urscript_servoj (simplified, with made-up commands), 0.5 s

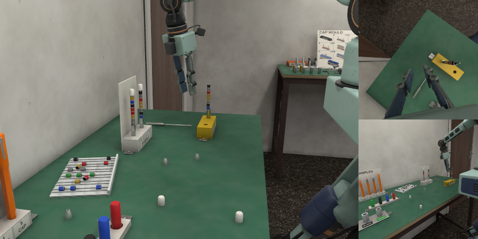R joints 65 59 55 84 118 -73 -48, 473 -359 124, -15 -18 -97, -78 63 0, 34. Torso joints 345. Base. Camera 298 717 340, 18 -94 -29, -98 -18 0
servoj([1.1424, 1.0348, 0.9686, 1.4590, 2.0508, -1.2816, -0.8298])
rq_move(193)
set_torso([0.345])
set_base([0.000, 0.000, 0.0000])

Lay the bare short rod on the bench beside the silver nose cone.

servoj([1.0653, 1.1195, 0.9553, 1.3066, 2.1841, -1.2377, -0.3323])
set_base([0.000, 0.000, -0.0001])
